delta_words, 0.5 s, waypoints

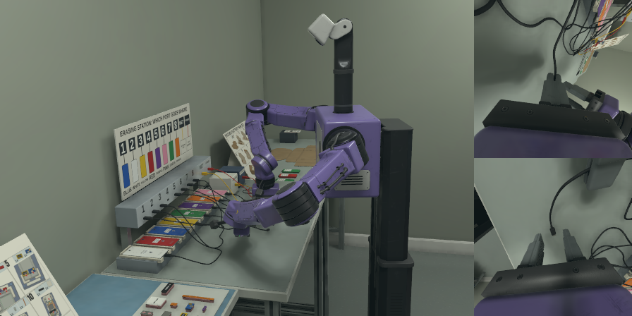R 78 625 1611, 1 100 10, -99 0 11, 40. L -2 629 1535, 10 54 84, 5 -84 54, 2. Base. Camera 691, -1 24 97, 100 5 0

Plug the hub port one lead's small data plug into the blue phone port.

R right 1 down 7 away 1 tipnear 6 tipleft 1 close 12 L right 0 close 2 B500500499
